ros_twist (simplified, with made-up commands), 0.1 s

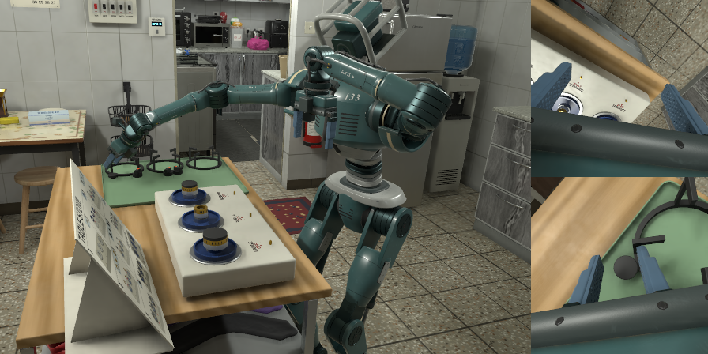R 606 -619 64, 32 -55 -77, -86 -51 1, 42. L 332 118 297, 0 0 -100, 0 100 0, 110. Base. Camera 1191 970 632, -60 -72 -35, -78 62 4

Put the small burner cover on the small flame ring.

right_twist: {linear: {x: 0.007, y: 0.008, z: -0.061}, angular: {x: 0.00, y: 0.00, z: 0.00}}
right_gripper: {position: 0.042}
left_twist: {linear: {x: 0.000, y: 0.000, z: 0.000}, angular: {x: 0.00, y: 0.00, z: 0.00}}
left_gripper: {position: 0.110}
cmd_vel: {linear: {x: 0.000, y: 0.000}, angular: {z: 0.00}}
